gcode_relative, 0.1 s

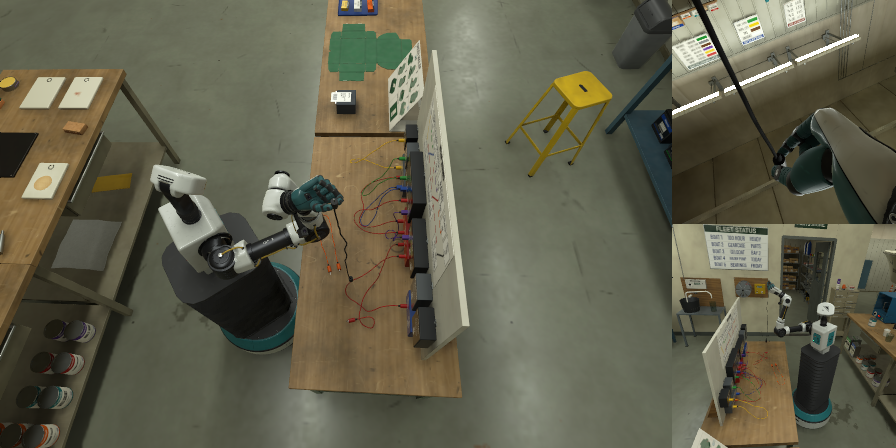R 343 -432 838, -5 -75 66, 100 1 9, 2, tips 14 35 124, 16 60 126, 6 45 62, -10 43 56, -22 42 51. Base. Camera 138 -818 1562, 22 41 -88, 83 -55 -5

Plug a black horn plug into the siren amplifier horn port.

G91 G1 X0.8 Y0.0 Z-0.2 A0.0 B0.0 C0.0 S0.0
M100 (base) -16.7 -13.5 -1.0
